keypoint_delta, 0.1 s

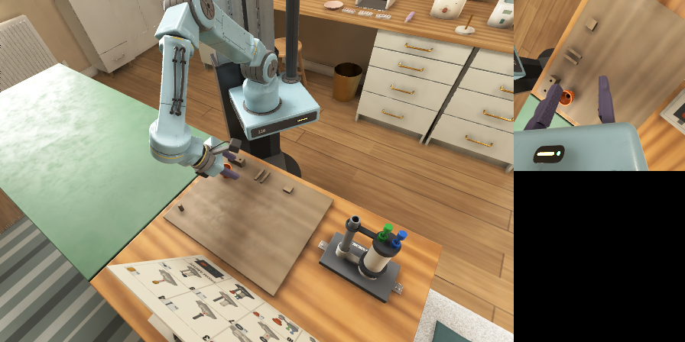R -105 547 443, 60 79 11, 18 0 -98, 58. Camera 701, -6 77 63, 100 8 0

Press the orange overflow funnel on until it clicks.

R458537514507481522525482526
